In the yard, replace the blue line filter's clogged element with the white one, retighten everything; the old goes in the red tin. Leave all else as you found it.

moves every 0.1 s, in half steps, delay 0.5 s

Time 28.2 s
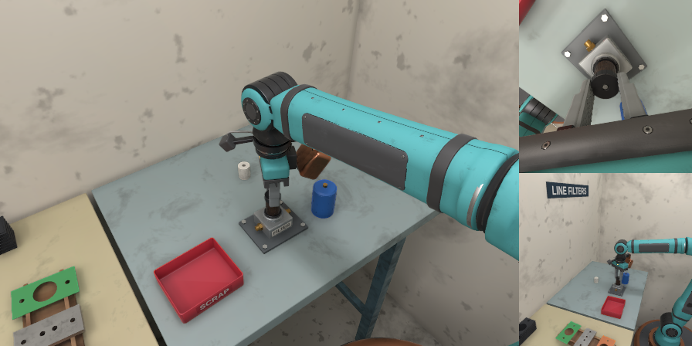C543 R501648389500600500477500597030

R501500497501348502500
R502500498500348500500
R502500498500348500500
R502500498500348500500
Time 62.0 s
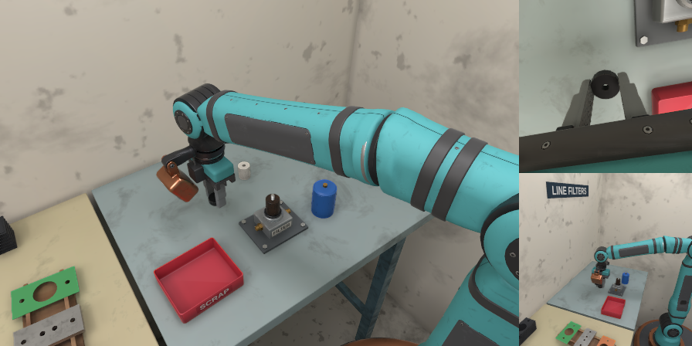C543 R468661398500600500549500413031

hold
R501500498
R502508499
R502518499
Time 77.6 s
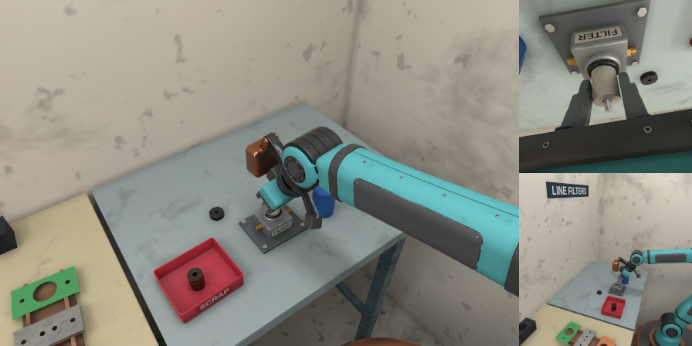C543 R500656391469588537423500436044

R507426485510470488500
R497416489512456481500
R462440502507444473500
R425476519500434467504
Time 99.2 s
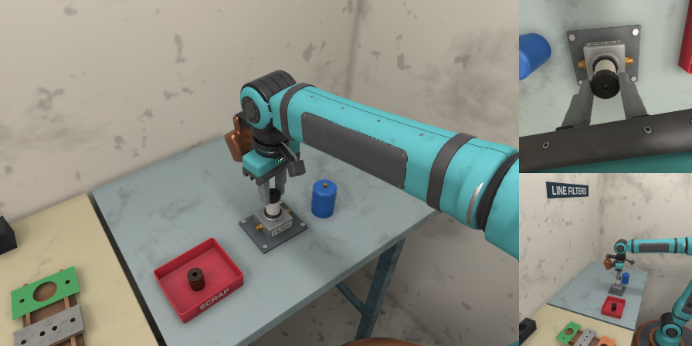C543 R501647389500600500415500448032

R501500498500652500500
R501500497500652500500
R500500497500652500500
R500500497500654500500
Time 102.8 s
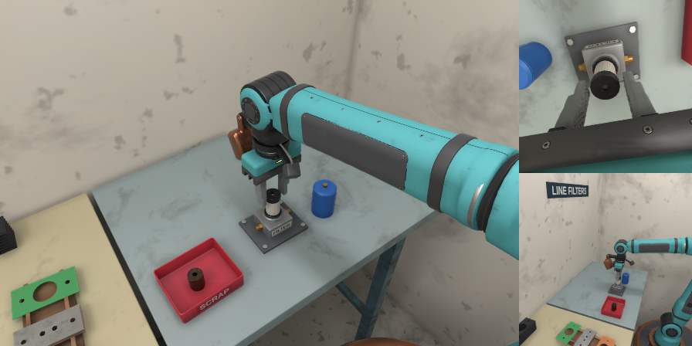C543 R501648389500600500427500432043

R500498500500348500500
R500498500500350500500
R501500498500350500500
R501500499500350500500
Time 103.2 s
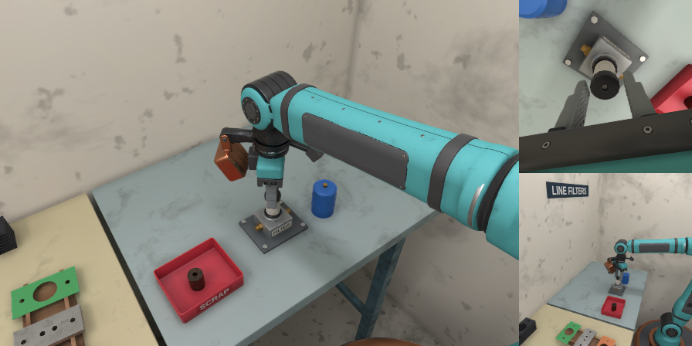C543 R501648389500600500500500400043

R502500499500348500500
R502498499500348500500
R502498500500356500500
R500498500500392500500
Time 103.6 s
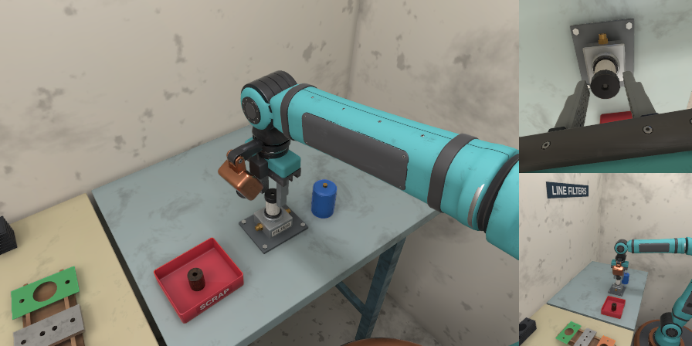C543 R501647389500600500574500433043

R500500500500442498460
R501500498501514498460
R501500498500578500460
R501500498500622500500
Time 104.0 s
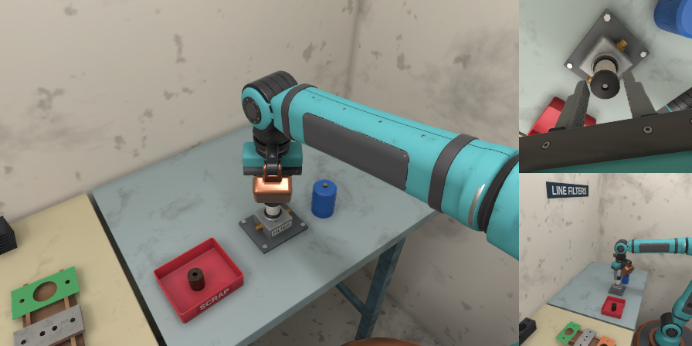C543 R501647389499600500600501509043

R501500498500644500500
R500500498500650500500
R502500498500652500500
R501500497500652500500
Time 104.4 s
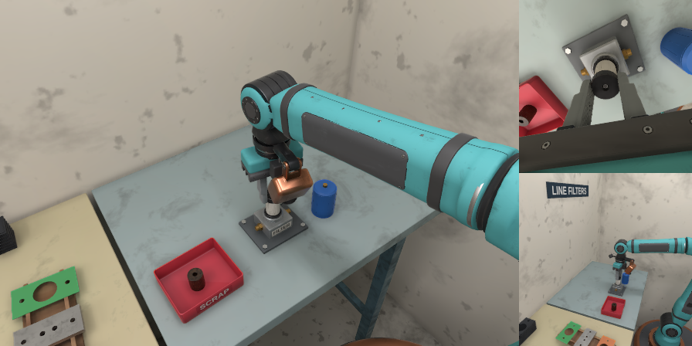C543 R501648389500600500596500528030

R502500499500652500500
R502500499500652500500
R501500498500652500500
R501500498500654500500
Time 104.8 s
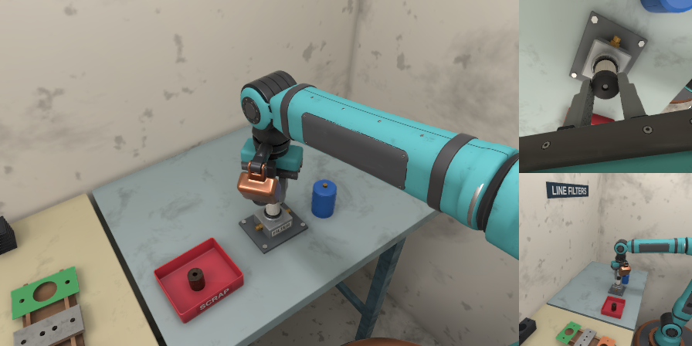C543 R501648389500600500587500451030

R500500498500654500500
R502500498500654500500
R502500498500652500500
R501500497500652500500
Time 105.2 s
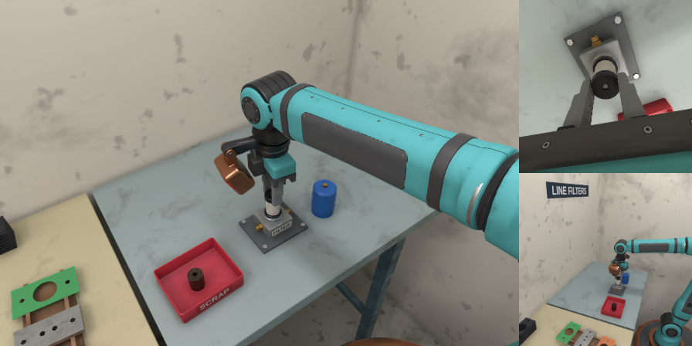C543 R501648389500600500533500406030

R502500499500652500500
R501500499500652500500
R501500498500654500500
R501500498500654500500
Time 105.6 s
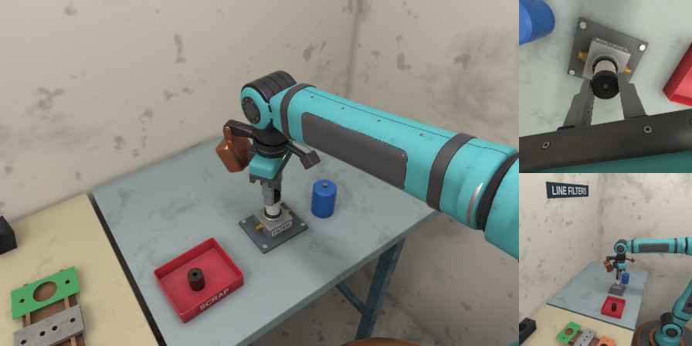C543 R501648389500600500451500413030

R500500498500654500500
R502500498500652500500
R501500498500652500500
R501500497500652500500
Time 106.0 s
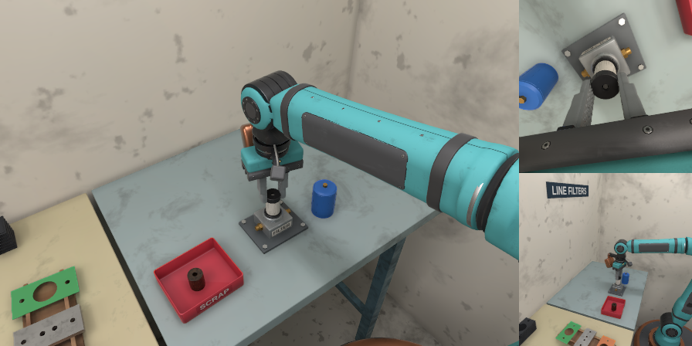C543 R501648389500600500401500487030

R502500499500652500500
R501500498500652500500
R501500498500654500500
R500500498500654500500
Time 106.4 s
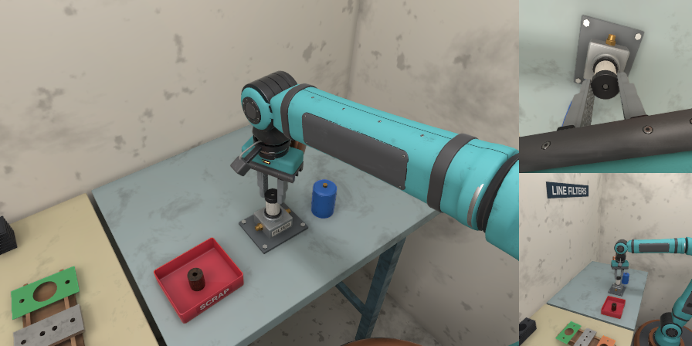C543 R501648389500600500424500565030

R500500498500646500500
R502500498498606500500
hold
R502500499500526500500
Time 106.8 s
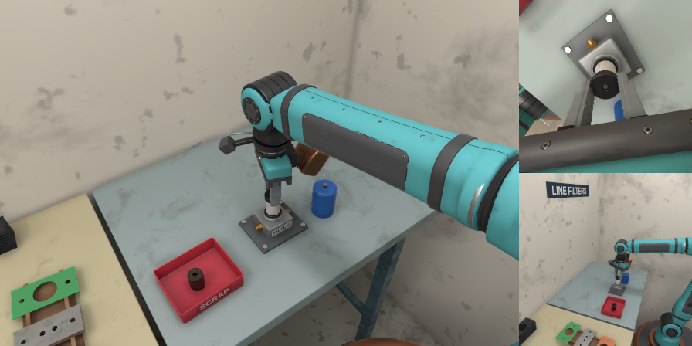C543 R501648389500600500487500599030

hold
hold
hold
hold
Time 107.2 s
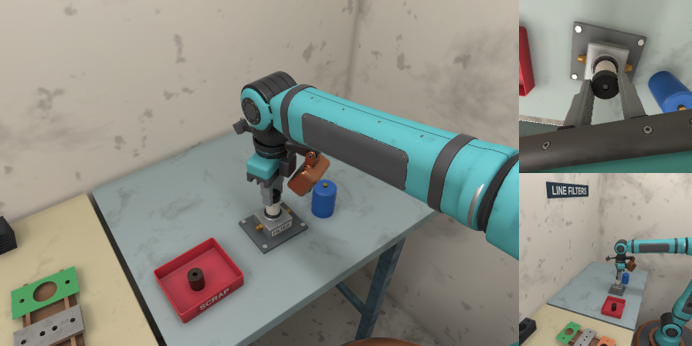C543 R501648389500600500555500583030

R502500499500496500513
R502498499500486500500
R502498499500448500500
R500498497500406500500
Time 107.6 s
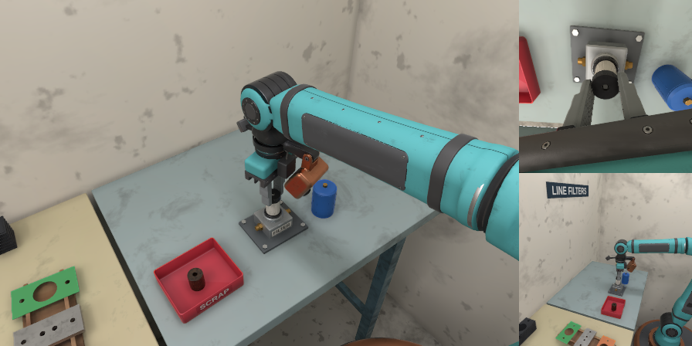C543 R501648389500600500561500579030

R499498498500374500500
R499500498500358500500
R500500500500352500500
R502500500500350500500
R502498498500350500500
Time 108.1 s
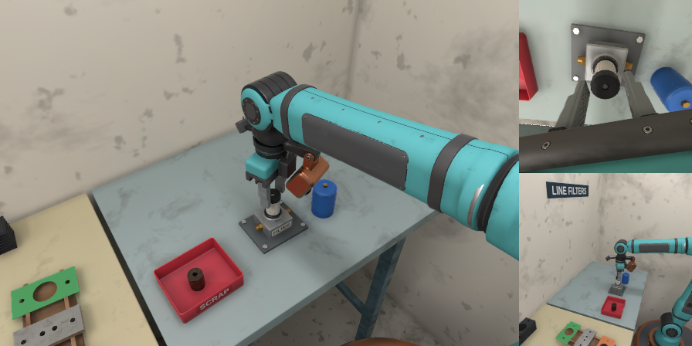C543 R501648389500600500549500587043

R501498498500348500500
R501498498500348500500
R501500499500348500500
R502500499501350502500
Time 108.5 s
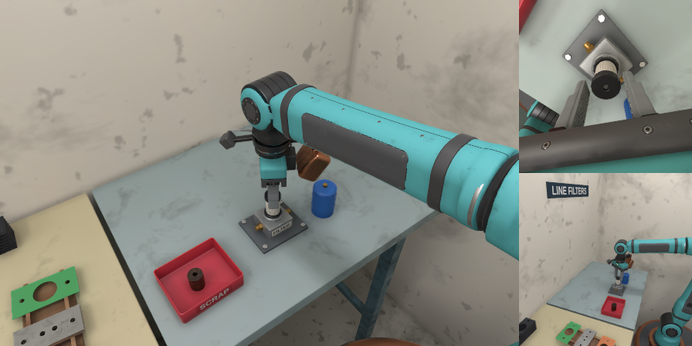C543 R501648389500600500475500597043

R502500499501350502500
R500498500500350502500
R500498500500348500500
R500498498500348500500
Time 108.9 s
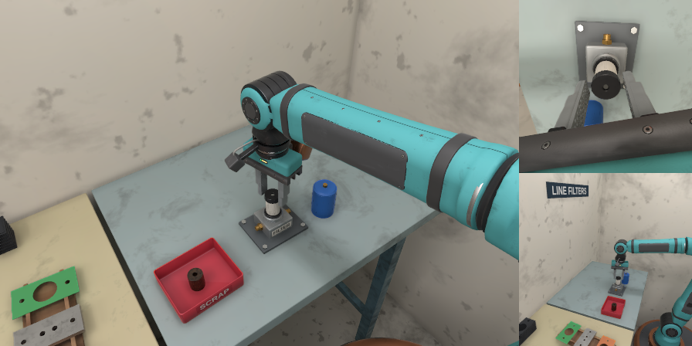C543 R501648389500600500412500547043

R501498498500348500500
R501500498500350500500
R502500499500350500500
R502500499500350500500
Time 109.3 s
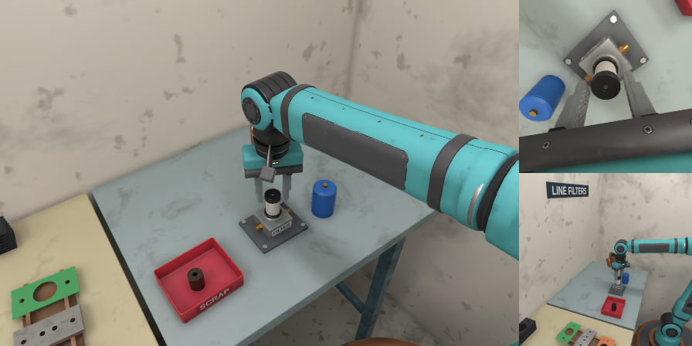C543 R501648389500600500403500477043

R502498499500348500500
R502498500500348500500
R500498500500348500500
R500500500500350500500
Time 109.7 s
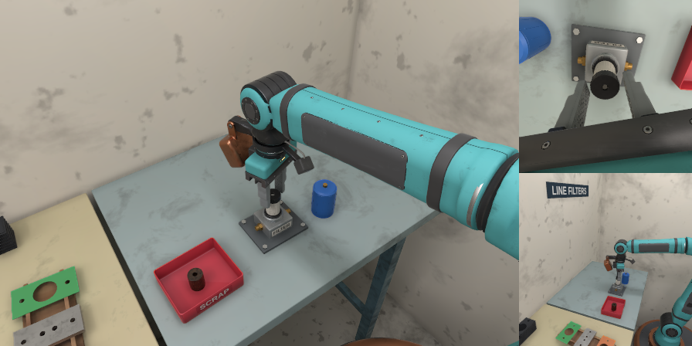C543 R501648389500600500451500413043

R500500500500350500500
R501500499499350499500
R502498499499348498500
R502498499500348500500
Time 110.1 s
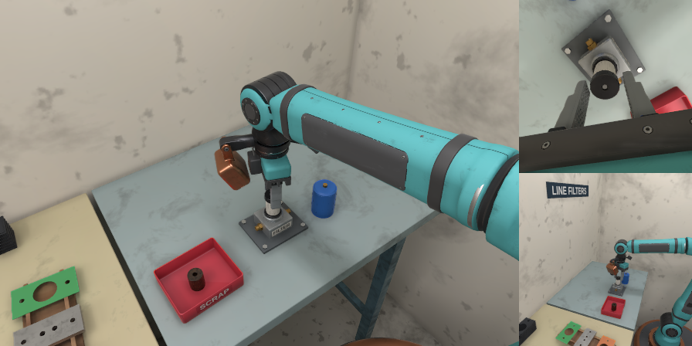C543 R501648389500600500541500409043

R500498500500356500500
R500500498500392500500
R500500498500440500460
R501500498500514500460
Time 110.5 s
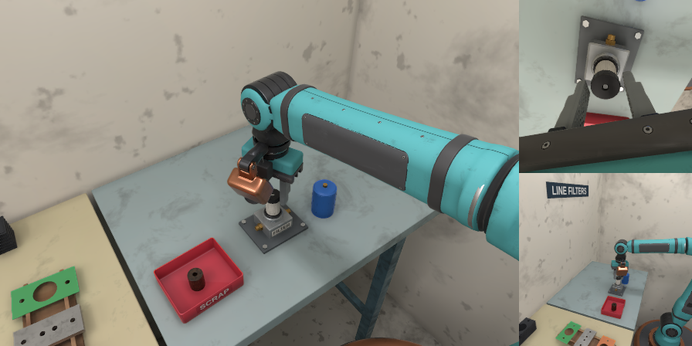C543 R501648389500600500595500468043

R501498498500578500460
R501498498500624500500
R501498498500644500500
R500500498500650500500
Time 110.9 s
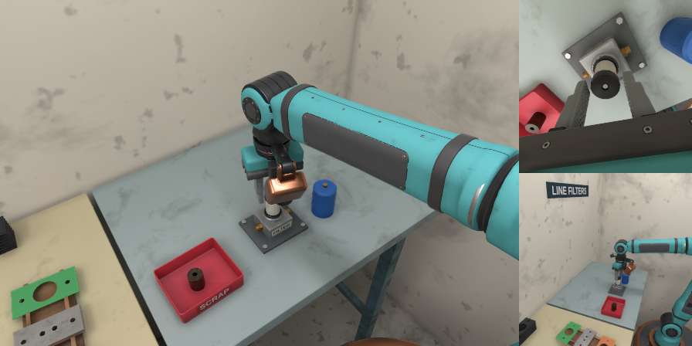C543 R501648389500600500592500538043

R502500500500652500500
R502500499500652500500
R502500499500652500500
R502500499500652500500
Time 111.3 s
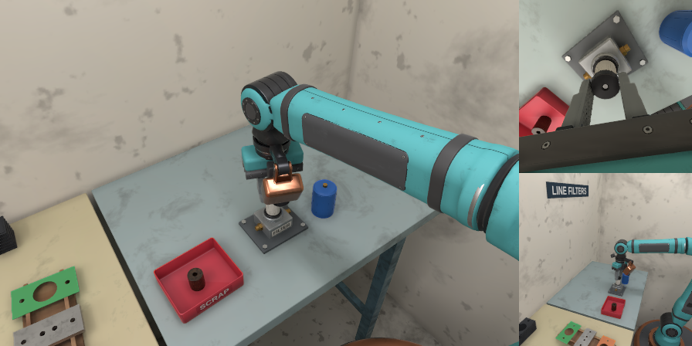C543 R501648389500600500599500511032

R501500498500652500500
R501500498500654500500
R502500499500654500500
R502500498500654500500
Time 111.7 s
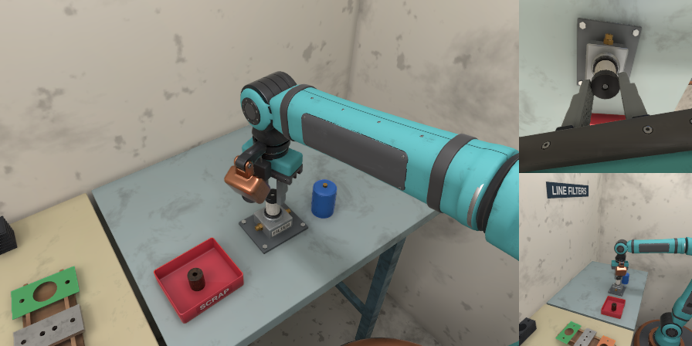C543 R501648389500600500575500434032

R502500498500652500500
R501500497500652500500
R502500499500652500500
R501500499500652500500
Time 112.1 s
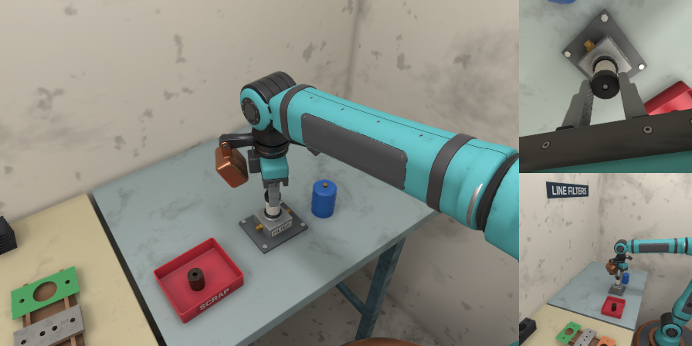C543 R501648389500600500502500400032

R501500498500652500500
R501500498500654500500
R500500498500654500500
R502500498500654500500
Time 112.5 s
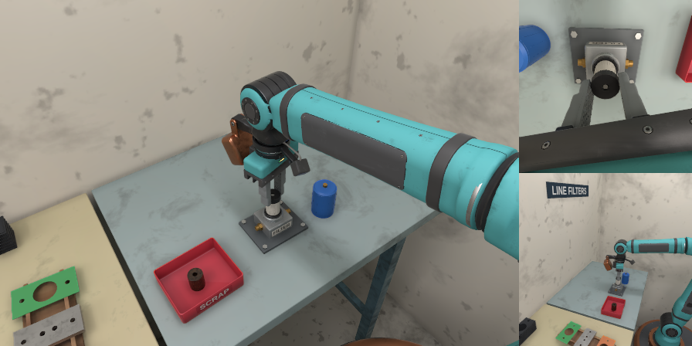C543 R501648389500600500427500431032

R501500498500652500500
R501500497500652500500
R500500497500652500500
R501500498500652500500
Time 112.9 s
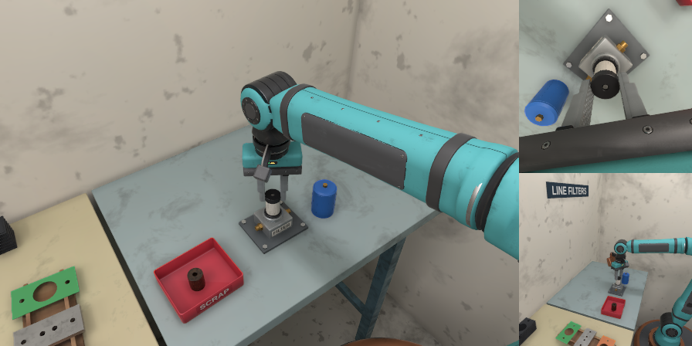C543 R501648389500600500400500508032

R501500498500652500500
R500500498500654500500
R500500498500646500500
R500500498500606500500
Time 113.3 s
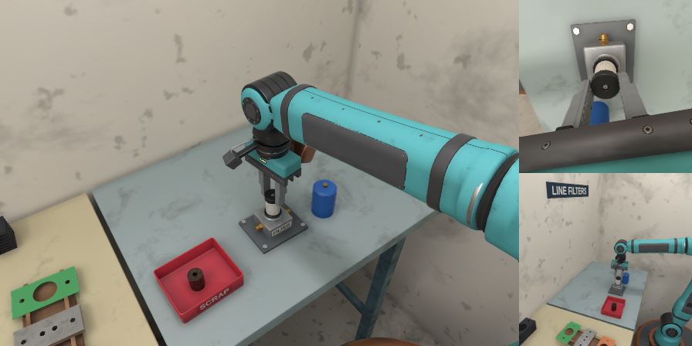C543 R501648389500600500439500579032

R501500497500562500500
hold
hold
hold
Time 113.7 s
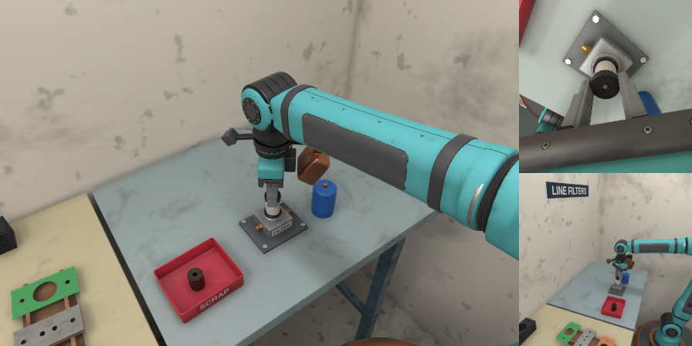C543 R501648389500600500518500598032

hold
R502498499500496500511
R502498499500486500500
R502498499500450500500
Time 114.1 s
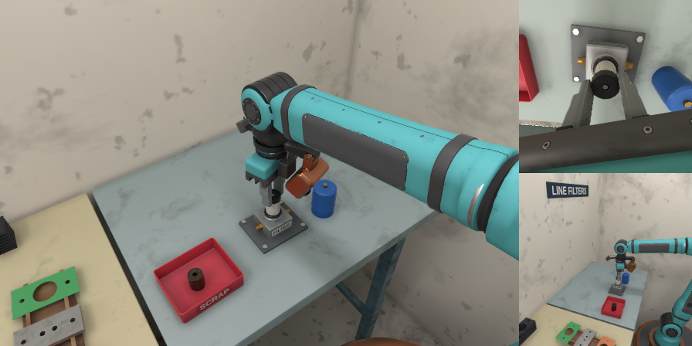C543 R501648389500600500560500580032

R500498500500412500500
R500500500500384500500
R500500500500370500500
R499500498500364500500
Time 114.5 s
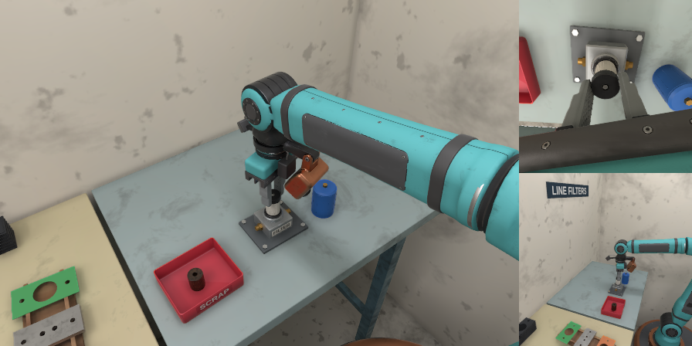C543 R501648389500600500560500580043

R500498498500362500500
R500498498502362500500
R502498499502362501500
R503498499502362501500
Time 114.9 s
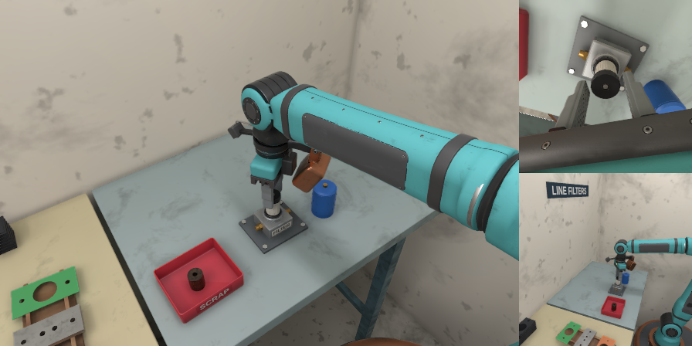C543 R501648389500600500528500596043

R501500498500362500500
R501500499500362500500
R500500500500362500500
R502498499500362500500
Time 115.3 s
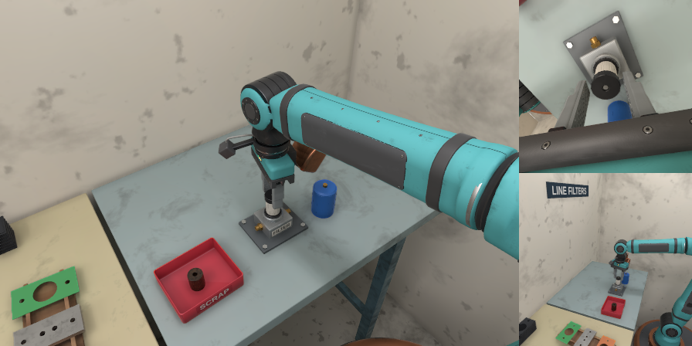C543 R501648389500600500455500589043

R500498500500362500500
R500498498500362500500
R500500498500362502500
R501500498499362502500
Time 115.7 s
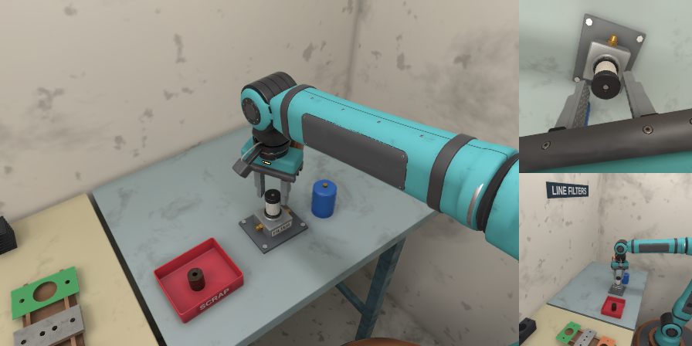C543 R501648389500600500406500534043

R503500499500362500500
R501498499500362500500
R502498499500368500500
R502498499500400500500
